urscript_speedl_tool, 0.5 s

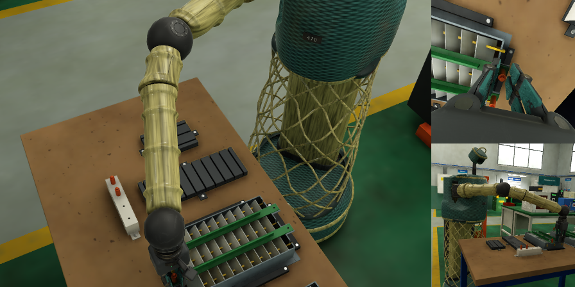R -102 1089 509, 1 100 0, -89 1 -45, 22. Base. Camera 1166, 0 76 65, 100 0 0

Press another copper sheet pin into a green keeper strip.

speedl(in_tool([-0.014, 0.003, -0.053, 0.00, 0.00, 0.00]), a=5)
rq_move(204)
set_base([0.000, 0.000, 0.000])
